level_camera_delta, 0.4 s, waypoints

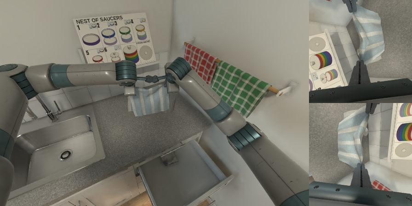R 65 435 628, -9 72 68, -10 -69 72, 2. L -121 431 601, -9 72 69, 10 69 -72, 2. Base. Head 10 42. Camera 1672, 0 67 74, 100 0 0

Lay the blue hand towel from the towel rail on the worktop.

R395599574501462500498 L409601515500462500498 B500500500 E499500
